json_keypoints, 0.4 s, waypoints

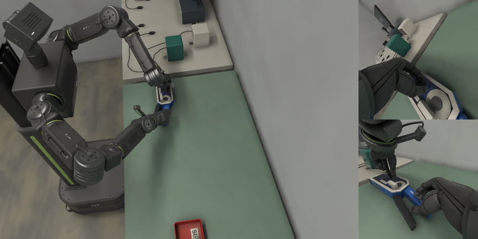R 484 -95 45, -11 63 -77, 97 24 6, 23, tips 13 22 105, 20 57 105, 5 57 105, -8 33 56, -18 33 50. L 529 52 51, -1 0 -100, -37 -93 0, 19, tips 14 -22 105, 20 -53 106, 5 -54 105, -9 -34 55, -18 -33 50. Base. Camera 538 -912 1080, 2 60 -80, 99 -12 -6
{"right": {"points": [497.2, -170.7, 136.7, 463.3, -99.7, 43.5, 504.6, -89.7, 45.9], "thumb": [13.0, 21.9, 104.8], "index": [20.0, 57.1, 105.4], "middle": [5.2, 57.0, 104.8], "ring": [-8.2, 33.4, 55.6], "little": [-17.8, 32.6, 49.8]}, "left": {"points": [529.9, 51.9, 171.4, 521.7, 34.2, 51.5, 535.8, 70.1, 51.4], "thumb": [13.5, -22.4, 104.6], "index": [19.9, -53.1, 105.6], "middle": [5.3, -54.1, 105.1], "ring": [-8.7, -33.6, 55.2], "little": [-17.9, -32.7, 49.5]}, "base": [0.0, 0.0, 0.000]}

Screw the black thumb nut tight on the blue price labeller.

{"right": {"points": [497.2, -169.7, 132.5, 462.6, -99.9, 38.8, 504.0, -90.0, 40.5], "thumb": [13.1, 21.2, 104.1], "index": [19.9, 57.8, 105.4], "middle": [3.5, 58.6, 106.7], "ring": [-8.3, 33.3, 55.4], "little": [-18.1, 33.1, 49.3]}, "left": {"points": [531.1, 50.9, 171.4, 519.3, 47.4, 51.5, 539.7, 55.5, 51.3], "thumb": [14.4, -38.9, 99.6], "index": [18.9, -45.5, 102.5], "middle": [5.4, -47.9, 102.4], "ring": [-8.6, -33.5, 51.4], "little": [-16.7, -32.8, 46.3]}, "base": [-0.4, 0.2, 0.000]}
